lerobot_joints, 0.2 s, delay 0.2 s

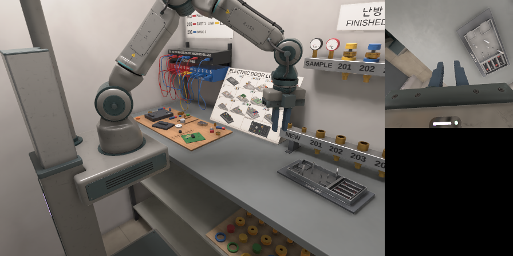R joints 24 34 -33 96 21 57 -120, 416 -388 205, -1 1 -100, 82 -57 -1, 20. Torso joints 542. Base. Camera -220 -750 511, 57 72 -40, 77 -64 -5
{"j1.pos": 23.7, "j2.pos": 33.8, "j3.pos": -33.2, "j4.pos": 95.8, "j5.pos": 21.2, "j6.pos": 57.3, "j7.pos": -119.6, "grip.pos": 19, "t1.pos": 542.3, "forward.pos": 0.0, "left.pos": 0.0, "turn_left.pos": 0.0}

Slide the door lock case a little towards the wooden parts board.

{"j1.pos": 32.8, "j2.pos": 46.1, "j3.pos": -27.0, "j4.pos": 80.8, "j5.pos": 22.8, "j6.pos": 58.3, "j7.pos": -137.9, "grip.pos": 19, "t1.pos": 541.9, "forward.pos": -0.2, "left.pos": 0.0, "turn_left.pos": 0.0}
